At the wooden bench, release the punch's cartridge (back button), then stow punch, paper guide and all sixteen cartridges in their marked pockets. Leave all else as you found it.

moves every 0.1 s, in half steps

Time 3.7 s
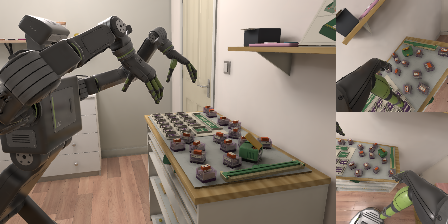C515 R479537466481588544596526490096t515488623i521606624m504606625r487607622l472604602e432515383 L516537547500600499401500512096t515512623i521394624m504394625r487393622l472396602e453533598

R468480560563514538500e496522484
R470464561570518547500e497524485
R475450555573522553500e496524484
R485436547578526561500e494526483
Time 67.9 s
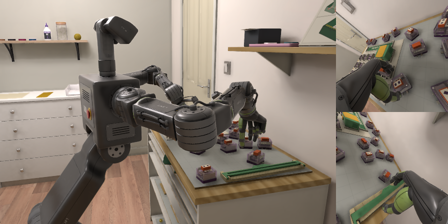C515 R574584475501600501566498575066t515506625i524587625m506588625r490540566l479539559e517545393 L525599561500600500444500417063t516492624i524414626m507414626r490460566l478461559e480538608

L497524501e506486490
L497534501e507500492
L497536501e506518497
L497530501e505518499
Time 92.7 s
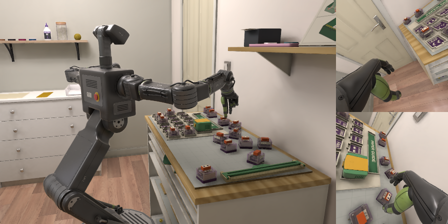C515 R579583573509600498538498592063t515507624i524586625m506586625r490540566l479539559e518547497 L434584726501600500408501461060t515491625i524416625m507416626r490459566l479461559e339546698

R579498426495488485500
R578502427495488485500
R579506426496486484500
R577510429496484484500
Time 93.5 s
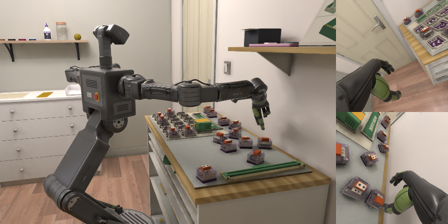C515 R612591544531595496519498598063t515507624i524586625m506586625r490540566l479539559e524546503 L434584726501600500408501461060t515491625i524416625m507416626r490459566l479461559e339546698

R521546480
R507530492499498497500
R501514498
hold
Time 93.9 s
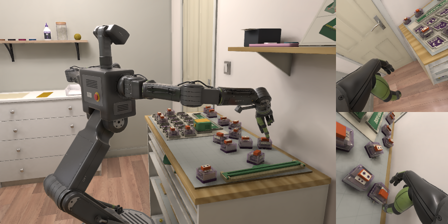C515 R615599541534594496516499599063t515507624i524586625m506586625r490540566l479539559e525547506 L434584726500600500408501461060t515491625i524416625m507416626r490459566l479461559e339546698

hold
hold
R496510500
R496524500
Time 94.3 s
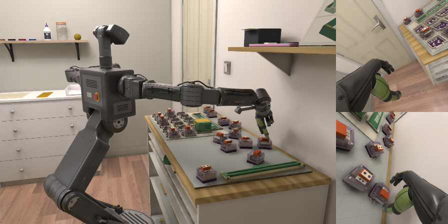C515 R615600541534594496517499599063t515507624i524586625m506586625r490540566l479539559e525547506 L434584726500600500408501461060t515491625i524416625m507416626r490459566l479461559e339546698

R496534500
R497536501499500497500
R497530501
R498520499
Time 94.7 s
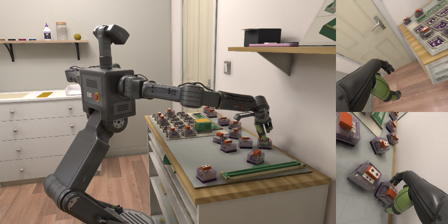C515 R615607541535594495517499599063t515507624i524586625m506586625r490540566l479539559e525549506 L434584726500600500408501461060t515491625i524416625m507416626r490459566l479461559e339546698

R498508499
hold
hold
R497498501500502500500t500506500i500494500m500494500
R497498501500504500500t500504500i500498500m500498500
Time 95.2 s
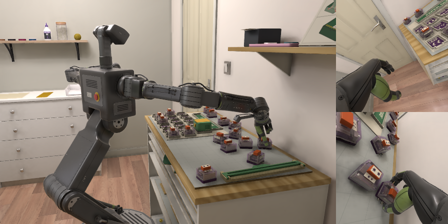C515 R615609541535594495517499599061t515509624i524584625m506584625r490540566l479539559e525549506 L434584726500600500408501461060t515491625i524416625m507416626r490459566l479461559e339546698

R497498501500504500500t501515499i499493500m500493499r500500499l500500499
Rt500504500i500495500m500495500r500500501l500500501
R499496502500504500500t500499500i500495500m500495500r500500501
Rt500507500l501500500
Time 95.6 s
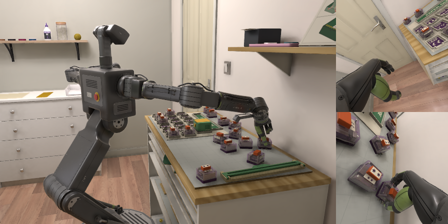C515 R614609541534594494519499598050t516515624i524579625m506580625r490540566l479539559e525549505 L434584726500600500408501461060t515491625i524416625m507416626r490459566l479461559e339546698

R498496499500504500500t501523496i499492499m500492498r500500497l500500498
R498492499500504500500t503536491i499486498m500487496
R498476503t503535490i499484497m500485495r500500497l501500497
R496458511500504500500i498482497m499483495r500500497
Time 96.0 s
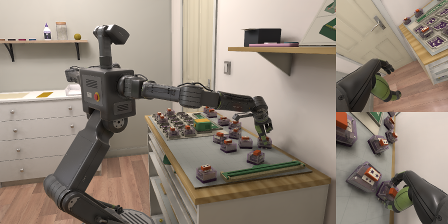C515 R615608541534594493522499598046t516518624i524579625m506579625r490540564l478539558e524548505 L434584726500600500408501461060t515491625i524416625m507416626r490459566l479461559e339546698

R490444533500508500500t502530492i498483497m499484496r500500497l501501498
R485434558499512502500t501527493i499485497m499486496r500500497l500500498
R476442583499518502500t501523495i499487498m500488497r500500497l500500498
R469460598499522502500t501520496i499489499m500489498l500500498
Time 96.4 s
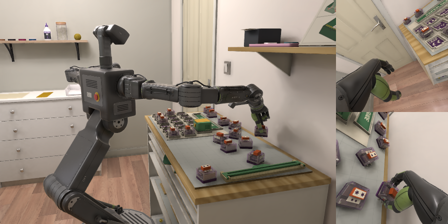C515 R612596552532594490530500595046t516517624i524578625m506579625r490540560l479540554e523547503 L434584726500600500408501461060t515491625i524416625m507416626r490459566l479461559e339546698

R464476604499524502500t501518497i499491499m500491498r500501497l500501498
R462486603498524503500t501517497l500501498
R456492601500524504500t501516497i499491499
R450496600501524503500t501518497r500501499l500501499
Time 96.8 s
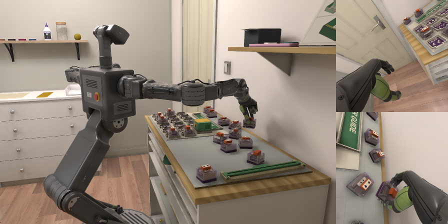C515 R604593574528595484546502589047t516517625i523579626m506579625r490541557l478541552e527547508 L434584726500600500408501461060t515491625i524416625m507416626r490459566l479461559e339546698

R446498598501524503500t501519497i499490499m500490498l500501499e527490538 Le499500502
R444496594500524504500t501521496i499489499r499501499
R441494591501524503500m500489497r499501499
R437498590501524503500r500501499
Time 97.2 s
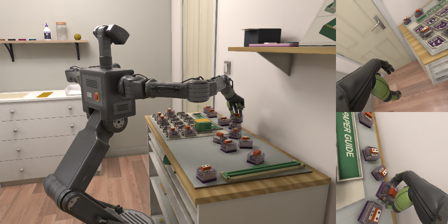C515 R592593594522595480560503580047t516517625i523578626m506579625r490542556l478542551e533545517 L434584726500600500408501461060t515491625i524416625m507416626r490459566l479461559e339546698

R434498587500522504500t501520496m500490498
R431496585500522504500
R428498581501522503500e525488577
R425498579501522503500
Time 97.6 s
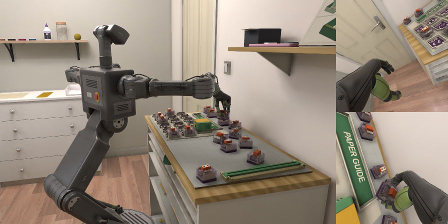C515 R577593613516596476572505569047t516517625i523578626m506579625r490543556l478542551e539544532 L434584726500600500408501461060t515491625i524416625m507416626r490459566l479461559e339546698

R423496578501522503500t501519496i500491498
R422496575500520504500
R420496572501520503500
R418498571501520503500t501521496i499490499e503492596
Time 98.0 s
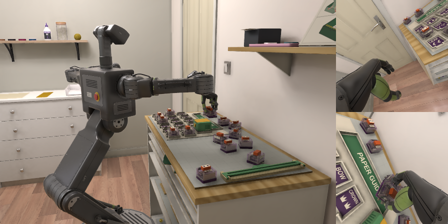C515 R560593629510596474582507557047t516517624i524578625m507579625r490543556l478542551e542543551 L434584726500600500408501461060t515491625i524416625m507416626r490459566l479461559e339546697

R417498568501520503500t501522495m499489497e495488601
R416496567501520503500i499489498
R413498563501518503500
R411500562501518503500
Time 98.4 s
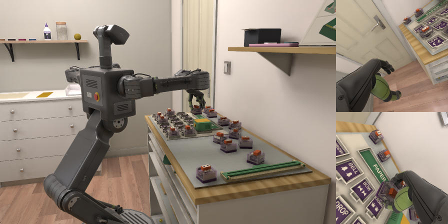C515 R545593643505596474588508546047t516517624i524578625m506578625r490543556l478542551e540542572 L434584726500600500408501461060t515491625i524416625m507416626r490459566l479461559e339546697

R412502560501518503500i499489499e468500599
R412504558502518504500e460482597
R410508557502516504500e454468589
R415512553501516503500e449476586
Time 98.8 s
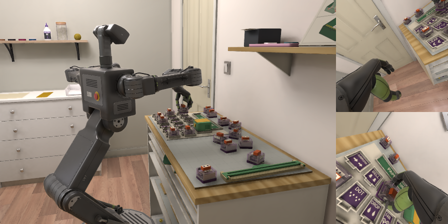C515 R523594658498597474594510533047t516517624i524578625m506578625r490543556l478542551e532538592 L434584727501600500408501461060t515491625i524416625m507416626r490459566l479461559e339546697

R425522542501514503500e454502573
R439524534502512501500e459512560
R461528519
R482522508502502501500
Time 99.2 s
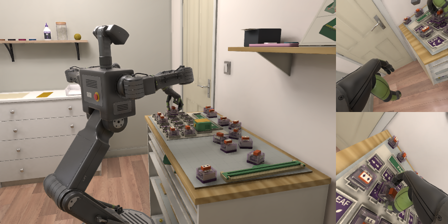C515 R510599666495597475596511525047t516517624i524578625m506578625r490543556l478542551e524540605 L434584727501600500408501461060t515491625i524416625m507416626r490459566l479461559e339546698

R496512500
hold
hold
hold
hold
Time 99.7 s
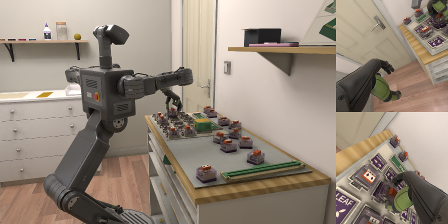C515 R509602666495597475596511524047t516517624i524578625m506578625r490543556l478542551e524541605 L434584726501600500408501461060t515491625i524416625m507416626r490459566l479461559e339546698

hold
hold
R503496495
hold
hold
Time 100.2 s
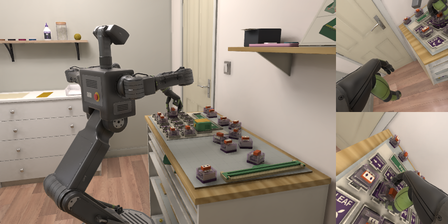C515 R510602666495597475596511524047t516517624i524578625m506578625r490543556l478542551e524541605 L434584726501600500408501461060t515491625i524416625m507416626r490459566l479461559e339546698

hold
R499502497500502500500
R500508496
R500510496
R502506497500502500500
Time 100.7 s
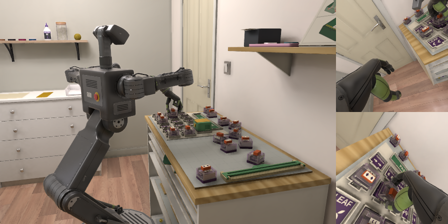C515 R510603666495597475597511523047t516517624i524578625m506578625r490543556l478542551e524542605 L434584726501600500408501461060t515491625i524416625m507416626r490459566l479461559e339546698

R505504496
R506504494499500497500
R503506495497498494500
R496506500494498490500
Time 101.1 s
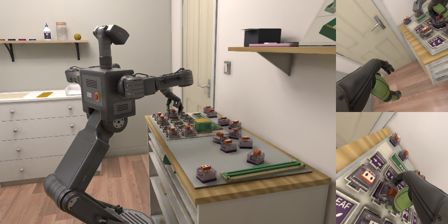C515 R510605666497597474597510523047t516517624i524578625m506578625r490543556l478542551e524543606 L434584726501600500408501461060t515491625i524416625m507416626r490459566l479461559e339546698

R492510502491500483500
R490512501489500480500
R493508500492500486500
hold
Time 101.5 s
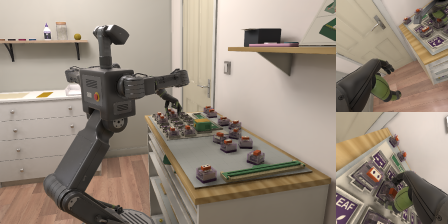C515 R509608666508594467597500523047t516517624i524578626m506578625r490543556l478542551e518544612 L434584727501600500408501461060t515491625i524416625m507416626r490459566l479461559e339546698

hold
R500496496500500500500
Rt501516497i499492499m500492498
R499498497t500505500i500497500m500497500
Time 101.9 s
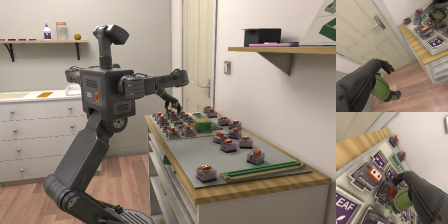C515 R509607666508594467597500523047t516517624i524578626m506578625r490543556l478542551e518544612 L434584726501600500408501461060t515491625i524416625m507416626r490459566l479461559e339546698

R499500497t500499500i500501500m500501500
Rt500497500i500503500m500503500
R501494498t500496500i500505500m500505500
R503478495t500489500i500511500m500511500r500500503l500498504e496474502
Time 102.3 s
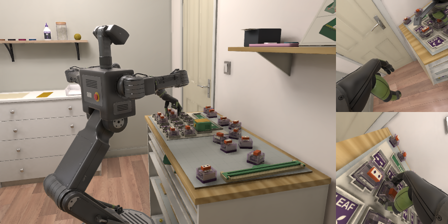C515 R509608666508594467597500523054t516513624i524581626m506582625r490543556l478542551e518544612 L434584726501600500408501461060t515491625i524416625m507416626r490459566l479461559e339546698

R507460488t499491500i500508500m500507500r500499503l500499503e502450492
R522446466503502499500t499495500i500504500r500498507l501498505e522446469
R538440441504504500500r500499504l501500503e535432446
R551452423506506501500l500500503
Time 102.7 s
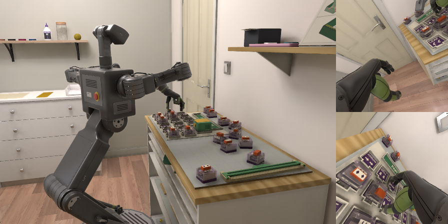C515 R513598660508595469598499522069t515505625i524589626m506589626r490541562l479540556e522532605 L434584727501600500408501461060t515491625i524416625m507416626r490459566l479461559e339545698

R560466412508508502500r500500502l500500502
R562480409508508502500
R563486407506506501500r500500502l500500501
R561492406506506501500r500500502l500500501
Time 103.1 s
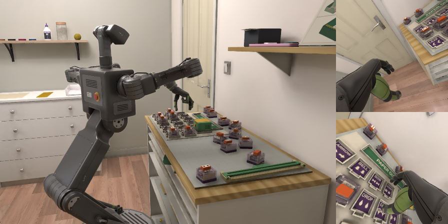C515 R524593644505596473599500517069t515505625i524589626m506589626r490541564l478540558e534528584 L434584726501600500408501461060t515491625i524416625m507416626r490459566l479461559e339546698

R564496405506508501500
R563498407506508501500
R564498405506506501500r500499501
R563498407506506501500l501499501e508508382
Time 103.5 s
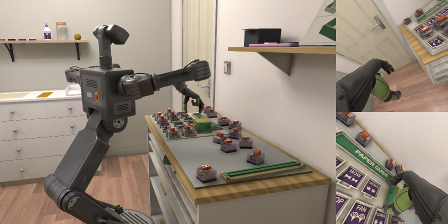C515 R539592621503598479599500512069t515505625i524589626m506589626r490540566l478540559e540530559 L434584726501600500408501461060t515491625i524416625m507416626r490459566l479461559e339546697

R561498406506506501500e497510381
R561498406507508500500e489518378
R563498407507508500500e481528381
R563498407507508500500e472530385
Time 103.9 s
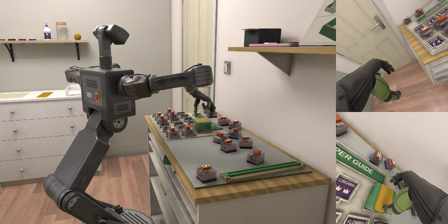C515 R552592602501599484600500507069t515505625i524589626m506589626r490540566l479539560e538533533 L434584726501600500408501461060t515491625i524416625m507416626r490459566l479461559e339546697

R564498405507506500500e462534389
R561498406507506500500e456534396
R561498406507508500500
R562500409507508500500
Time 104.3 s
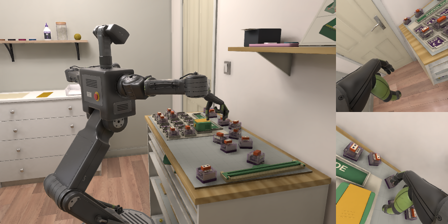C515 R566592582501599490600499501069t515505625i524589626m506589626r490540566l479539560e529541511 L434584726501600500408501461060t515491625i524416625m507416626r490459566l479461559e339545698

R562498409507506500500
R563498407507506500500
R562500409507508500500
R561504410507508500500e459528463
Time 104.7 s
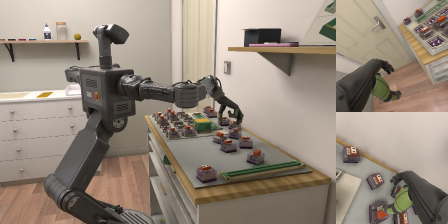C515 R579592563500600496600500496069t515505625i524589626m506589626r490540566l479539560e518547498 L434584726501600500408501461060t515491625i524416625m507416626r490459566l479461559e339545697

R561508410507506500500e464530470
R553514420507506500500
R544518435505506499500
R529520457
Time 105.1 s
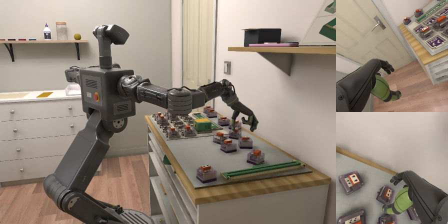C515 R590595547500600501600500492069t515505625i524589626m506589626r490540566l479539560e512552493 L434584726501600500408501461060t515491625i524416625m507416626r490459566l479461559e339546698

R516518477501502498500
R504510493
hold
hold
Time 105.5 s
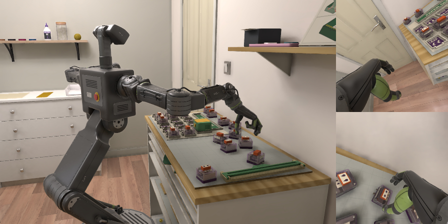C515 R593598543500600501600500491069t515505625i524589626m506589626r490540566l479539560e512552492 L434584726501600500408501461060t515491625i524416625m507416626r490459566l479461559e339546698

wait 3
R499498502
R498498503
hold
hold
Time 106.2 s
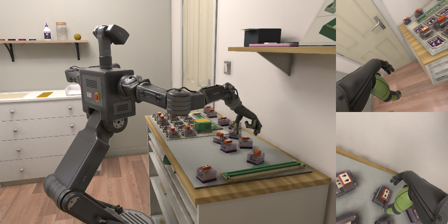C515 R593598543501600501600499491069t515505625i524589626m506589626r490540566l479539560e512552492 L434584726501600500408501461060t515491625i524416625m507416626r490459566l479461559e339546698

hold
R499512502
R499526502
R497536501
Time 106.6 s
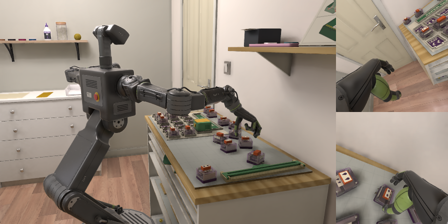C515 R593602543501600501600500491069t515505625i524589626m506589626r490540566l479539560e512552492 L434584726501600500408501461060t515491625i524416625m507416626r490459566l479461559e339546698

R497536501
R500530500
R500520500
R498512499
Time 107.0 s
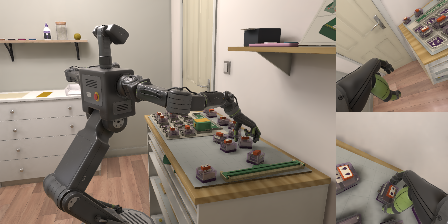C515 R593608543501600501600500491069t515505625i524589626m506589626r490540566l479539560e512552493 L434584726501600500408501461060t515491625i524416625m507416626r490459566l479461559e339546698

hold
hold
hold
R499496502500498500500t500511500i500490500m500489500
R499496502500496500500
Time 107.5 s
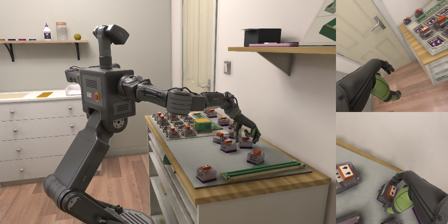C515 R593609544501600501600500492058t515510625i524583626m506583626r490540566l479539560e512552493 L434584726501600500408501461060t515491625i524416625m507416626r490459566l479461559e339546698

Ri500491500m500495500
R500498500500496500500t500499500i500501500
Rt501513498i499495499m500493498r500501498l500501499
R500498500500496500500t502527495i499488498m500486496r500500497l500500497
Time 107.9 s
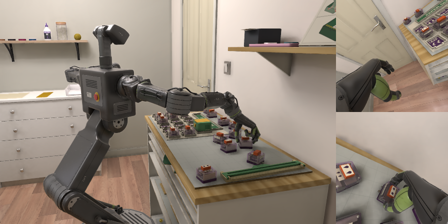C515 R593609544500600501600500494055t515512625i524581626m506581626r490540566l479539559e512552492 L434584726501600500408501461060t515491625i524416625m507416626r490459566l479461559e339546698

Rt503536491i498483497m500482495r500500497l501500497
R498492499500496500500t502532493i499484498m499483496r500500497l501500497
R497476501i499483498m499482496r500500497
R495454504500496500500t501528494i499485498m499484496r500500497l500500498
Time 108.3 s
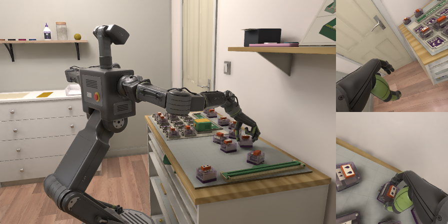C515 R593606543500600501600500497052t515513624i524580626m506580625r491540561l479539556e511552492 L434584726500600500408501461060t515491625i524416625m507416626r490459566l479461559e339546698

R489428512500492500500t501524495i499488498m500487497r500500497l500500498
R477410519502484501500t501520497i499490499m500489498l500500498
R464416530502474501500t501517498i499492499m500490498r499501497l500501498e493508496
R455434539501466503500t500515498i500493499m500491498l500501498e493514496
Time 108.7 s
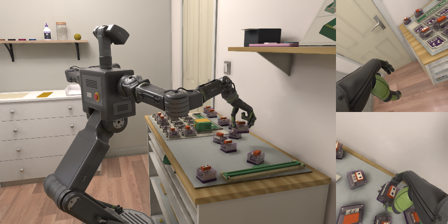C515 R588591547500600502600500508053t515512624i524580625m506580625r490540559l479540553e510553491 L434584726500600500408501461060t515491625i524416625m507416626r490459566l479461559e339546698

R452456544502464504500t500514499m500492499e495508497
R451474546502462504500t500515498r500501499l500501499e495504497
R451486546502462504500t501519497i499492499m500490498
R451492546502462504500t501521497r500502499l500501499
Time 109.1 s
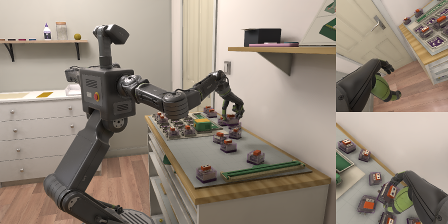C515 R578584557498600503594501535053t515512624i524580625m507580626r490541557l478541552e509554490 L434584726501600500408501461060t515491625i524416625m507416626r490459566l479461559e339545698

R448498546501460503500t501521497i499491499m499489497
R448498546501460503500
R451498546501462505500
R450498547500462504500
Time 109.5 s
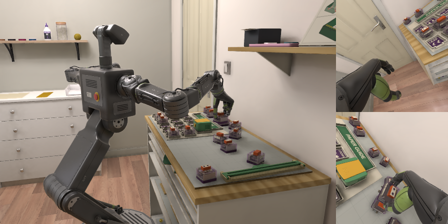C515 R567584567495600502579503561053t515512624i524580625m506580625r490543556l478542551e509554490 L434584726501600500408501461060t515491625i524416625m507416626r490459566l479461559e339545698

R450498547500462504500
R450498547500462504500
R449498545501462503500
R449498545501462503500
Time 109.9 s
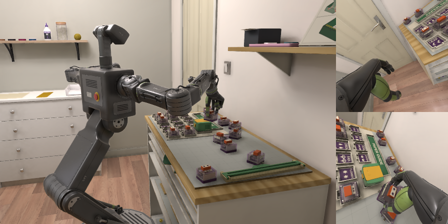C515 R555584578492600499556505583053t515512624i524580625m506579625r490543556l478542551e512551492 L434584726501600500408501461060t515491625i524416625m507416626r490459566l479461559e339545698

R448498546500460504500
R450498547500460504500
R450498547500462504500
R448498546498462503500
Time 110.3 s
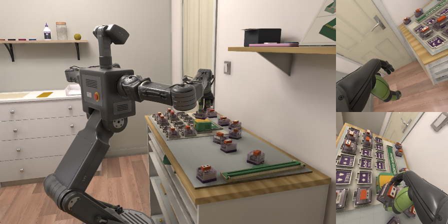C515 R544584588490599496530507595053t515512624i524580625m506580625r490543556l478542551e517548497 L434584726501600500408501461060t515491625i524416625m507416626r490459566l479461559e339545698

R449498545498462503500
R449500545498462503500
R450504547498462503500
R450512547498462503500e532474541
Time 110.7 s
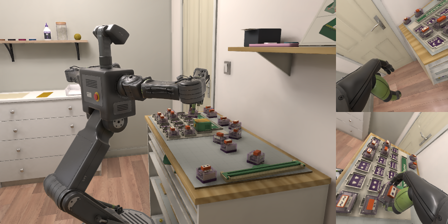C515 R533585598490599491501510600053t515512624i524580625m506580625r490543556l478542551e524543504 L434584726501600500408501461060t515491625i524416625m507416626r490459566l479461559e339545698

R450526543498462503500e531472543
R454538540499466502500
R463552532499474502500
R475560520501482503500
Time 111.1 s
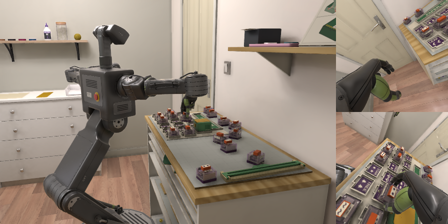C515 R525593605492599487480511597053t515512624i524580625m506580625r490543556l478542551e531539514 L434584726501600500408501461060t515491625i524416625m507416626r490459566l479461559e339546698

R488550509502490501500
R495534501
R498516499
R499504497500500500500
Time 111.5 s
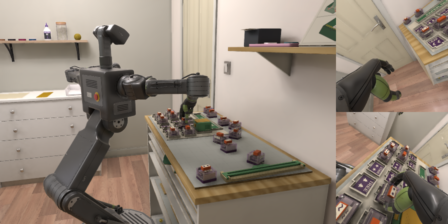C515 R524602607492599487476510596053t515512624i524580625m506580625r490543556l478542551e532540517 L434584726501600500408501461060t515491625i524416625m507416626r490459566l479461559e339546698

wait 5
R499496497
hold
hold
hold
R498502499
